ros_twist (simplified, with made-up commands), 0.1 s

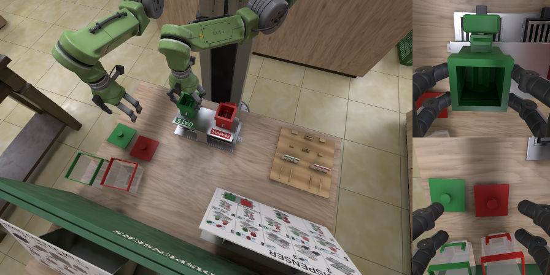R 481 -197 1003, 0 1 -100, 1 100 1, 80, tips 18 -48 146, 18 48 146, -18 48 146, -18 -48 147. L 350 -10 973, 0 1 -100, 1 100 1, 59, tips 19 36 146, 18 -39 146, -18 -39 146, -18 36 146. Base. Camera 712 217 1575, -37 -17 -91, -34 94 -4

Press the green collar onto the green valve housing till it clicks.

right_twist: {linear: {x: 0.000, y: 0.000, z: 0.000}, angular: {x: 0.00, y: 0.00, z: 0.00}}
right_gripper: {position: 0.080}
right_thumb: {thumb_x: 0.000, thumb_y: 0.000, thumb_z: 0.000}
right_index: {index_x: 0.000, index_y: 0.000, index_z: 0.000}
right_middle: {middle_x: 0.000, middle_y: 0.000, middle_z: 0.000}
right_ring: {ring_x: 0.000, ring_y: 0.000, ring_z: 0.000}
left_twist: {linear: {x: -0.003, y: 0.002, z: -0.022}, angular: {x: 0.00, y: 0.00, z: 0.00}}
left_gripper: {position: 0.044}
left_thumb: {thumb_x: 0.000, thumb_y: 0.000, thumb_z: 0.000}
left_index: {index_x: 0.000, index_y: -0.011, index_z: 0.001}
left_middle: {middle_x: 0.000, middle_y: 0.000, middle_z: 0.000}
left_ring: {ring_x: 0.000, ring_y: -0.001, ring_z: 0.017}
cmd_vel: {linear: {x: 0.000, y: 0.000}, angular: {z: 0.00}}
